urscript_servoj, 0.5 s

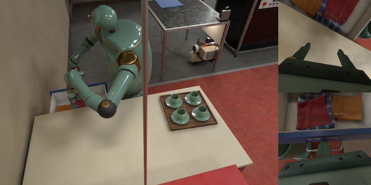R joints 28 54 -44 123 85 -68 -22, 394 -145 748, 13 59 -80, 99 -7 11, 0. L joints 88 49 -77 126 125 -121 28, 418 188 892, -1 0 -100, -100 -2 1, 91. Torso joints 238. Base. Camera 435 1099 1774, -30 -66 -69, -90 43 -2
servoj([0.4920, 0.9369, -0.7735, 2.1491, 1.4804, -1.1901, -0.3869]) # right
rq_move(255) # right
servoj([1.5393, 0.8511, -1.3416, 2.1924, 2.1885, -2.1035, 0.4895]) # left
rq_move(44) # left
set_torso([0.238])
set_base([0.000, 0.000, 0.0000])

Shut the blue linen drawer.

servoj([0.5917, 0.7207, -0.8667, 2.0945, 1.3674, -1.3093, -0.2189]) # right
servoj([1.5270, 1.0638, -1.3023, 2.2797, 2.2214, -2.0860, 0.3995]) # left
rq_move(38) # left
